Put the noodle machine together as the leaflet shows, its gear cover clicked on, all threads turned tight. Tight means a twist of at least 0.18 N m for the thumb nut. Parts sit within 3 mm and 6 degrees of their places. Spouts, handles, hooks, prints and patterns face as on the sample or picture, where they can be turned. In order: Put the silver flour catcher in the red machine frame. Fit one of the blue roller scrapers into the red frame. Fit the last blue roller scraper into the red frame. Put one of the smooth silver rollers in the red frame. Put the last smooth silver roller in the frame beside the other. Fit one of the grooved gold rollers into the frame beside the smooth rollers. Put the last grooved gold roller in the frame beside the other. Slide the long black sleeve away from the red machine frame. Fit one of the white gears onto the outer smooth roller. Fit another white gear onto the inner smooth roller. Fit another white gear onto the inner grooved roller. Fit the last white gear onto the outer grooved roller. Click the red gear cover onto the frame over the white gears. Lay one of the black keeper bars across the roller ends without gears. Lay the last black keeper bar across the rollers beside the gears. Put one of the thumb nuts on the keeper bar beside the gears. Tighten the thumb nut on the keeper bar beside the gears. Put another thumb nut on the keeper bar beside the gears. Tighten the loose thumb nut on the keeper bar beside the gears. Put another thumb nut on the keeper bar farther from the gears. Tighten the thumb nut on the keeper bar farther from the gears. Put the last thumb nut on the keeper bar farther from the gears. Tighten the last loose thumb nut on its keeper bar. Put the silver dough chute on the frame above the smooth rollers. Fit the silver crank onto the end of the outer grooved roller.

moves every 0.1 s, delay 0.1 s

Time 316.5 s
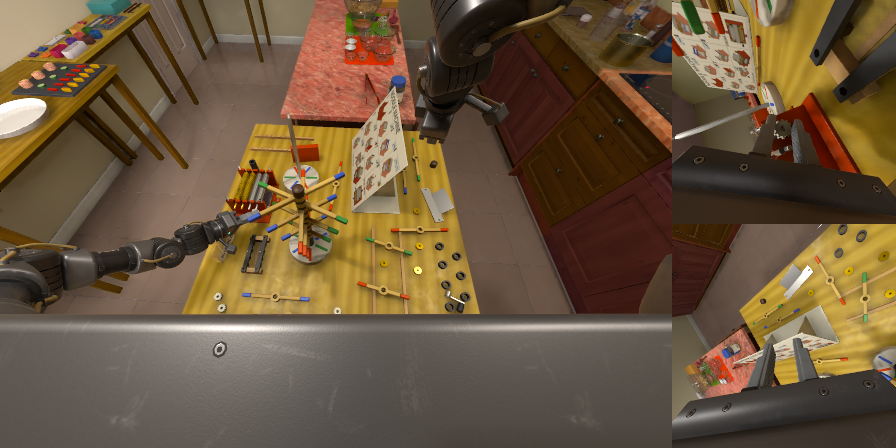C560 R561583359529586541468550419026e588491314 L432669361564541565443582505023e366593279 E500560

L501500506
L501500507
L501500508
L501500509
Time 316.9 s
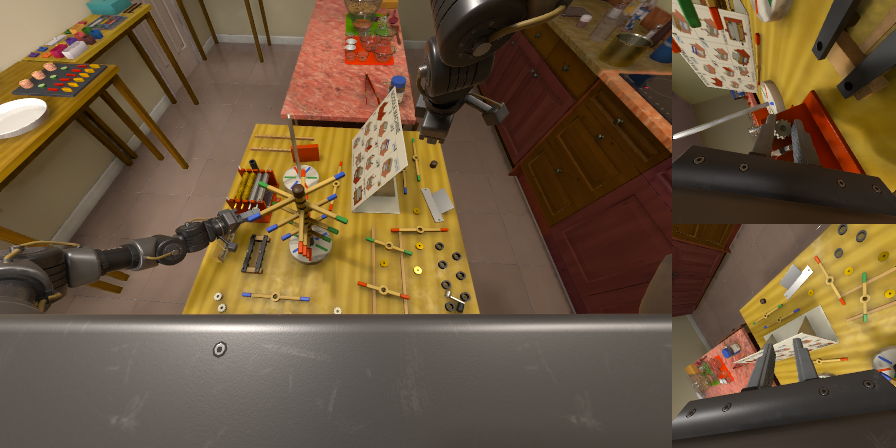C560 R561583359529586541468550419026e588491314 L432669363564541565443582505023e367594281 E500560

L501500510
L501500510
L501500509
hold
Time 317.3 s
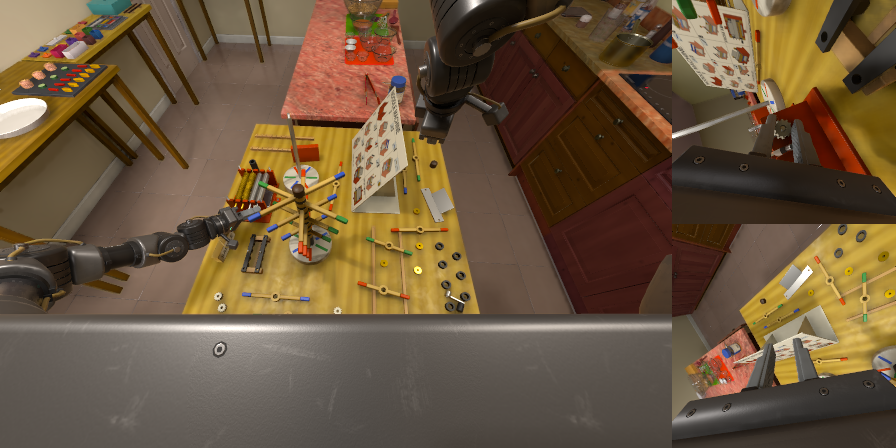C560 R561583359529586541468550419026e588491314 L433669365564541565443582505023e368594282 E500560

hold
L500500501
L500500499
hold
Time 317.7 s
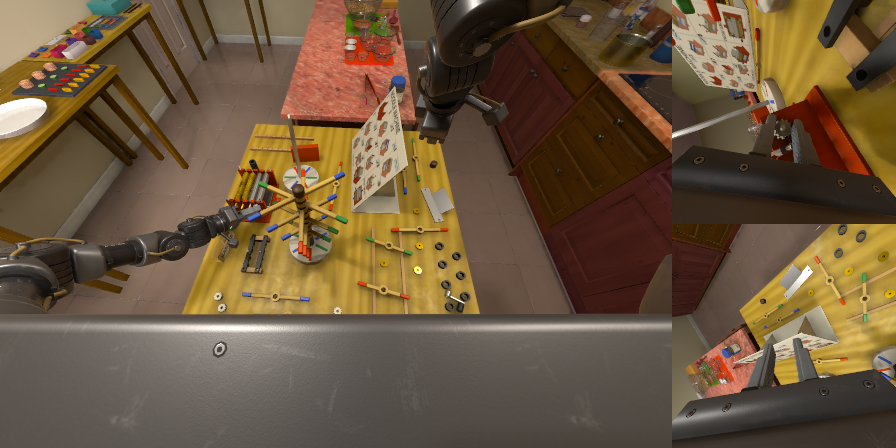C560 R561583359529586541468550419026e588491314 L433669366564541565443582505023e368594282 E500560

hold
hold
hold
hold
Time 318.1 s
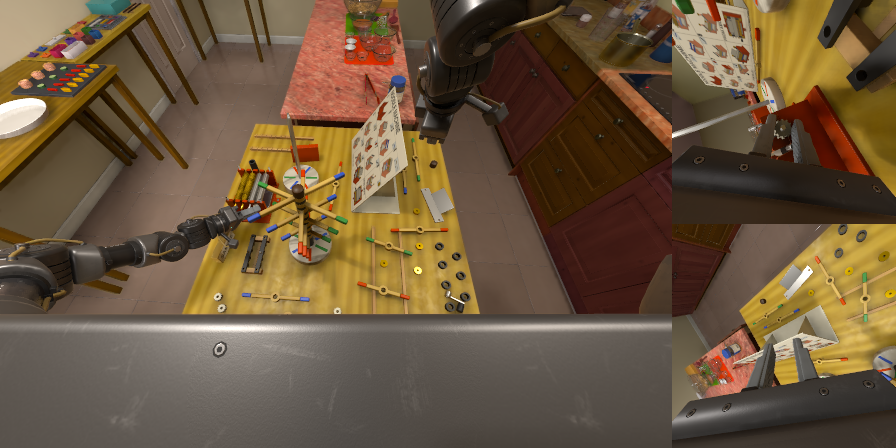C560 R561583359529586541468550419026e588491314 L433669365564541565443582505023e368594281 E500560

L500500500500500499510
L500500500500500499507
hold
hold
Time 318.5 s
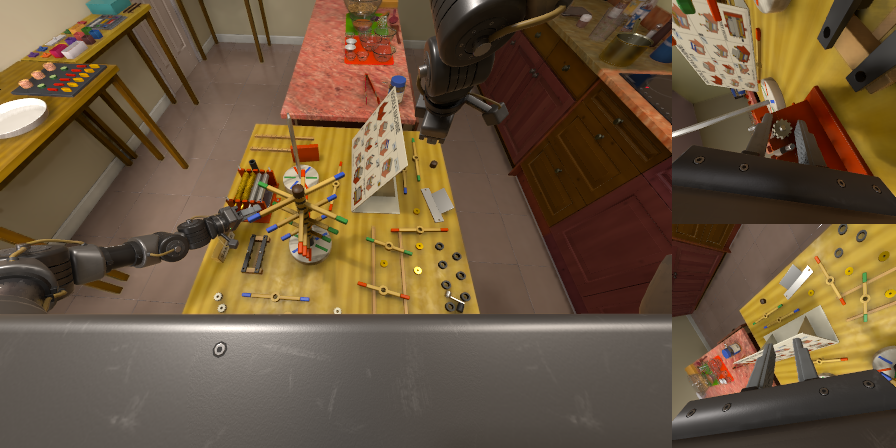C560 R561583359529586541468550419026e588491314 L432669365564540566443582505032e368595281 E500560

L499498496
L496494488
L492489482
L490483481
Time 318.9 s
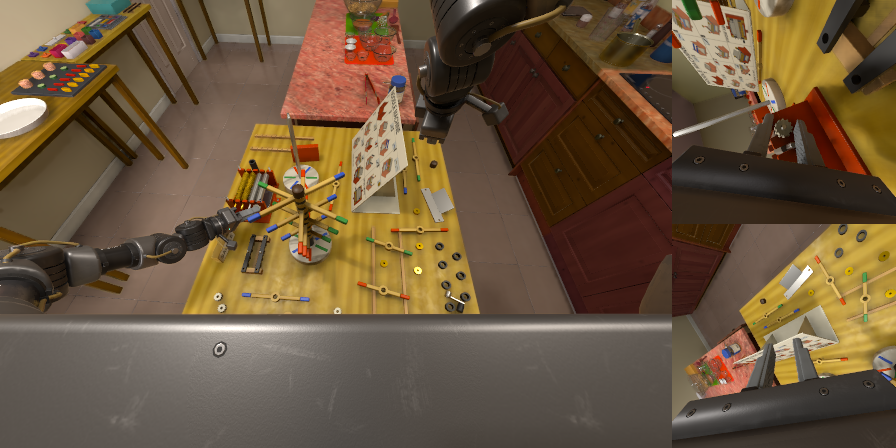C560 R561584359529586541468549419026e588491313 L431668362564540566443582505030e365593278 E500560

L490480484e483480490
L492481488e486482492
L494486493
hold
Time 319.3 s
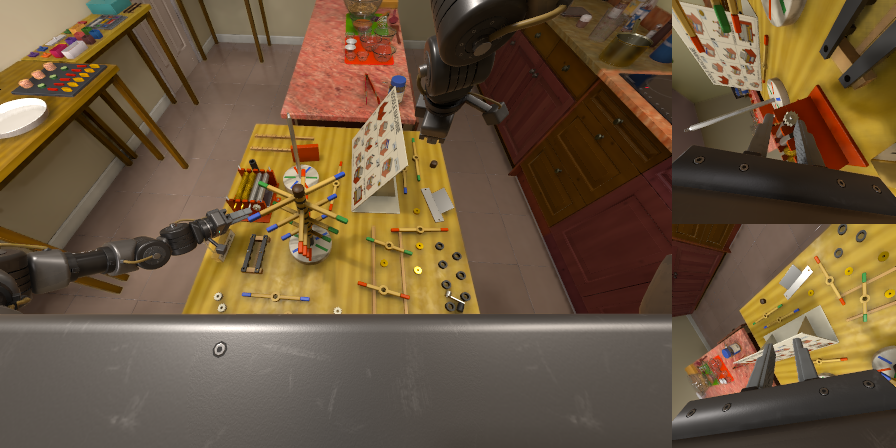C560 R561583359529586541468550419026e588491314 L428660357564540566443582505030e359586275 E500560

L499498499
L501500500500500500500
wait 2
E502499
E516495
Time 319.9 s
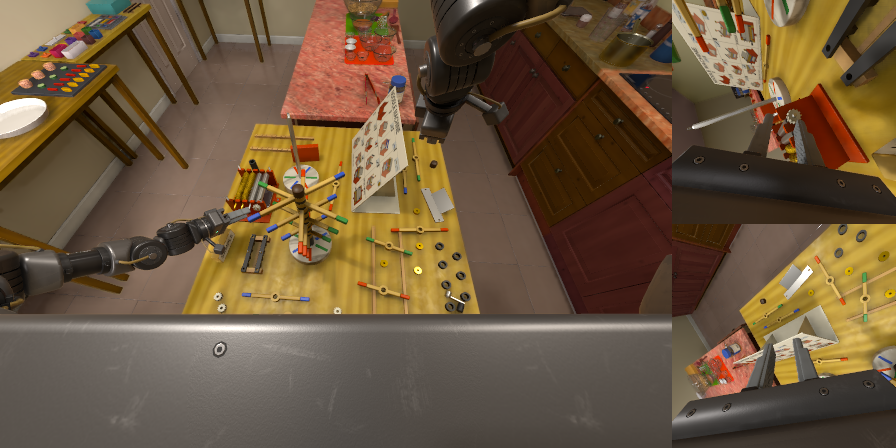C560 R561583359529586541467550419026e588491313 L428660357564540566443582505030e359586275 E500560

E543488
E570481
E583478
E573480
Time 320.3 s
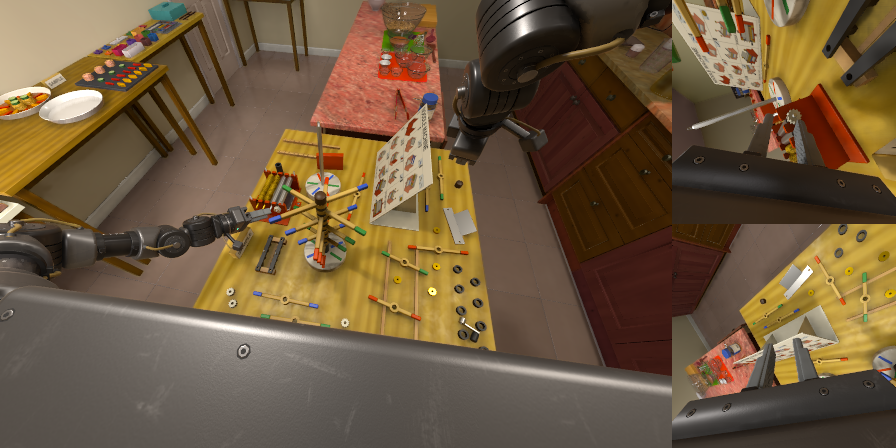C557 R582584346536586536454550426026e601492296 L450661367574540553445582515030e368586298 E510557

hold
hold
hold
hold
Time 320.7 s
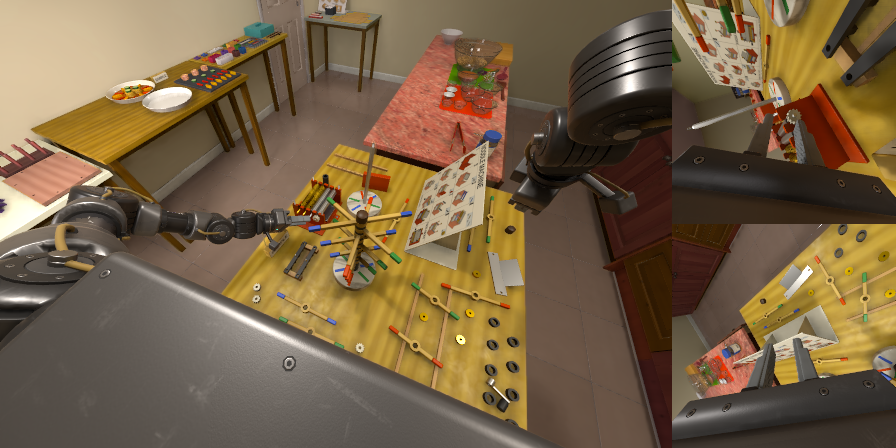C554 R603585327542586527440550437026e612493274 L479662374584540537449582526030e385587323 E522554

hold
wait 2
L493499492493502501508
L486499484486503503500
L478499475478505505500
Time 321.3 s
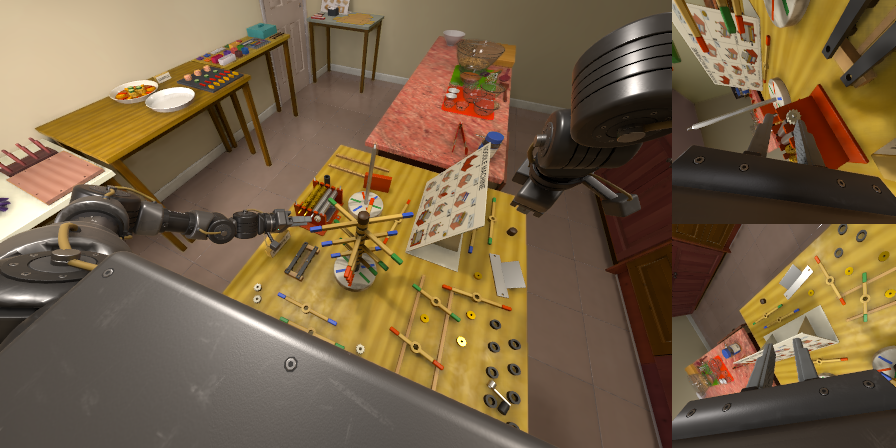C554 R603585326542586527440550437026e612493274 L477662372584543534449583522038e382584323 E522554

L474499469474506506500
L469499465470506508500
L467499463469505510500
L466498463468505512500
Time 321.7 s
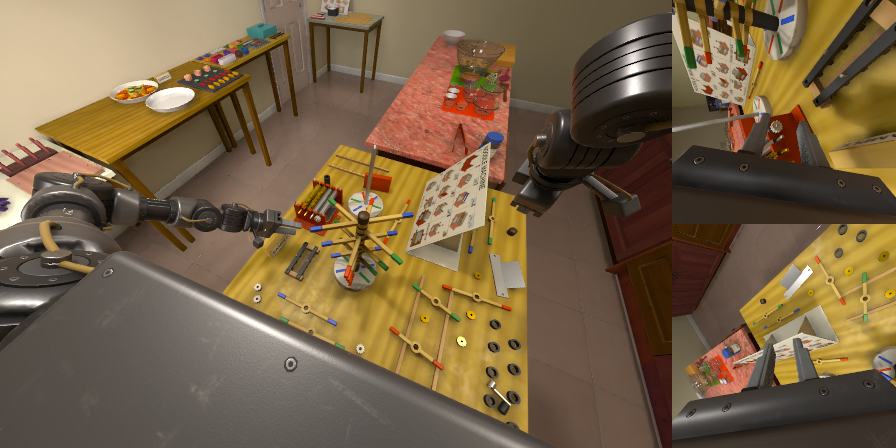C554 R603585327543586527440550437026e612493274 L469661363582556514443582501038e378577323 E522554

L466498462468504513500
L466498462469504515500e499482505
L465499462470503517500e504486510
L465500462471503518500
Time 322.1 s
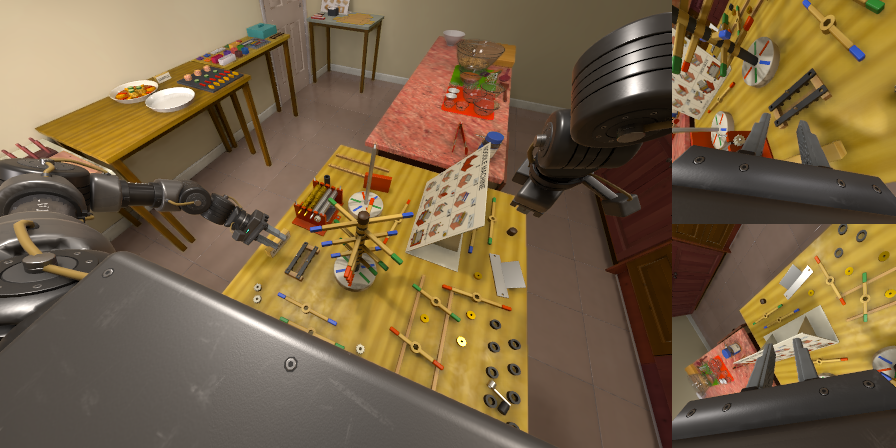C554 R603585326543586527440550437026e612493274 L454661346569570481428563470038e375567323 E522554

L466501462472502519500
L468503464474502520500
L471505467477502520500
L476508471481502518500
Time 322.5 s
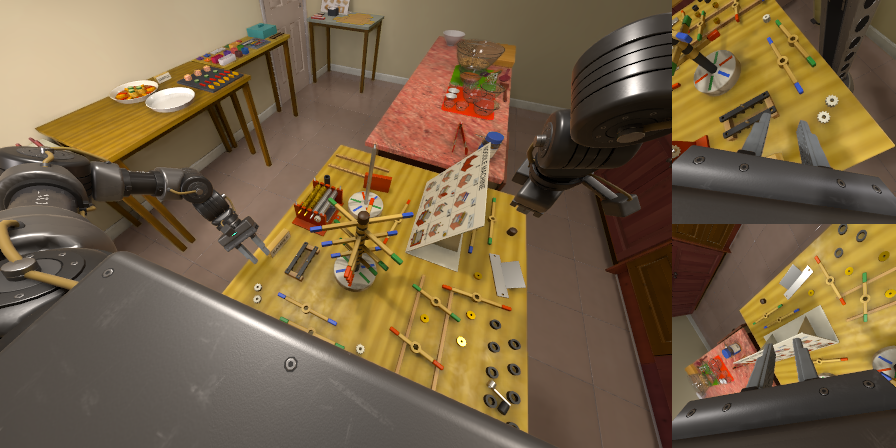C554 R603585327543586527440550437026e612493274 L441661333550573454416529455038e379567327 E522554

L483511477485502516500
L490514483488502512500
L495514488492502509500
L498510494496501505500
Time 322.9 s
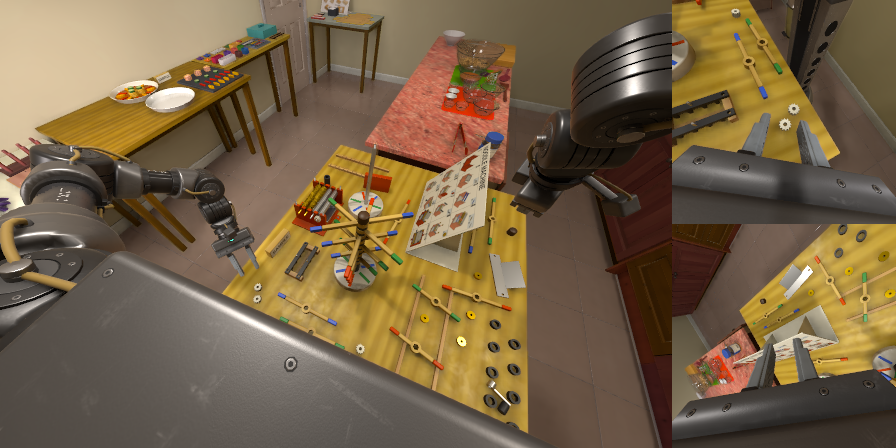C554 R603585326543586527440550437026e612493274 L435665325536571440412505453038e384570331 E522554

hold
hold
hold
hold
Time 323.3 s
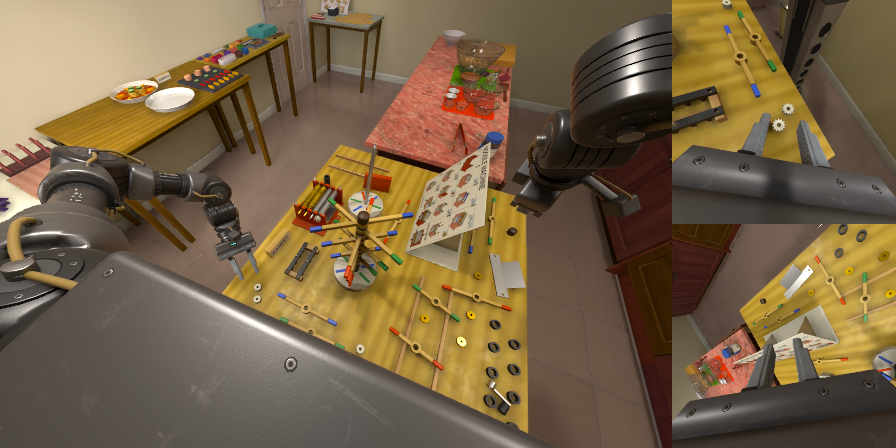C554 R603585326543586527440550437026e612493274 L434668323532571437411500454038e386572332 E522554

L502512496
L504524493
L506533490e513518504
L505533491
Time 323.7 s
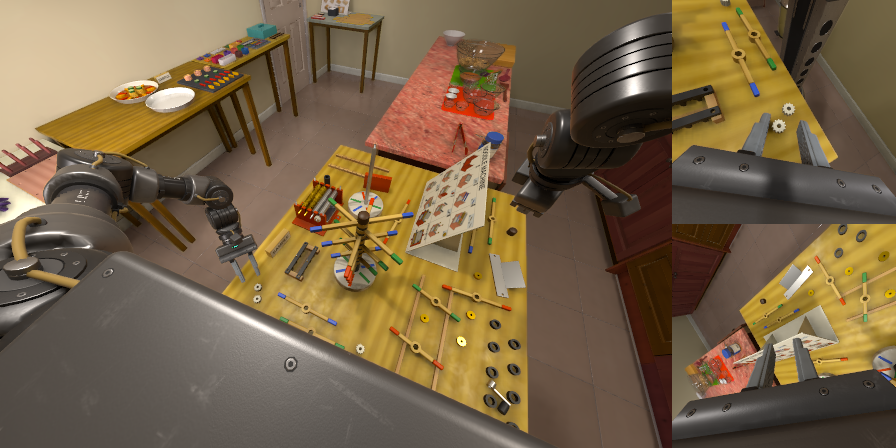C554 R603585326542586527440550437026e612493274 L435673322532571437411500454038e389576333 E522554

L505529492
L503523493
L502513497
hold
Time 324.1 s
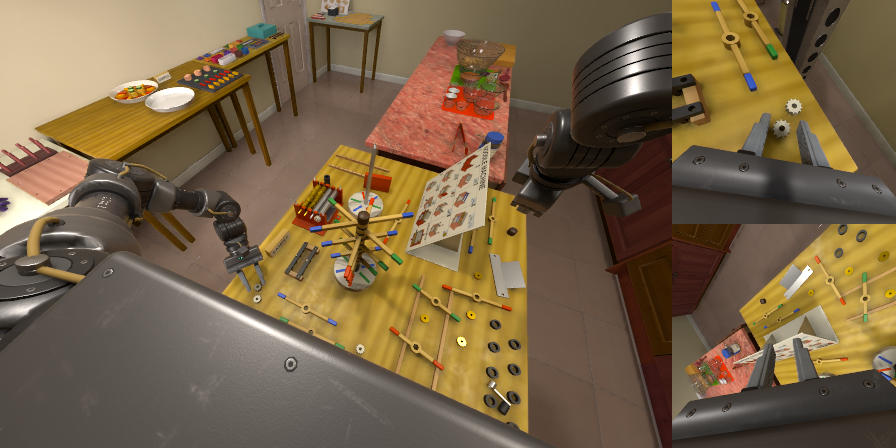C554 R603585326542586527440550437026e612493274 L437684318533571437411500454038e393582333 E522554

hold
hold
L500500500500500500462
hold
hold
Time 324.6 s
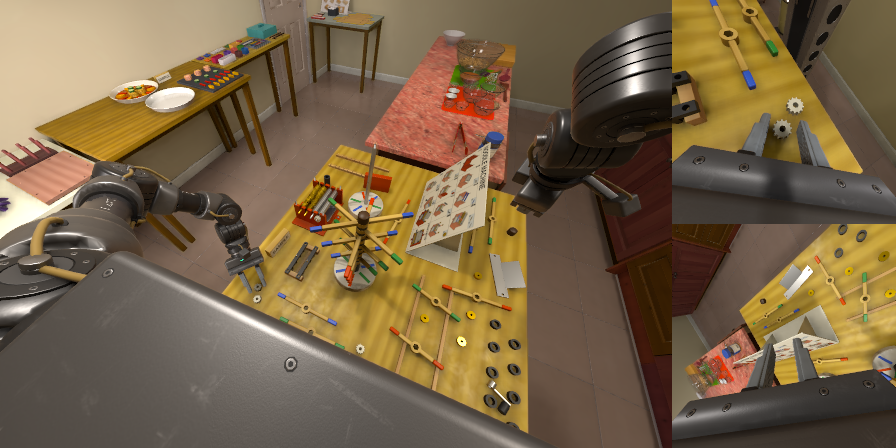C554 R603585326543586527440550437026e612493274 L437684319533571437411500454034e393582333 E522554

hold
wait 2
L500493500501500499500
L501481500501500498500
L506472507506499493500
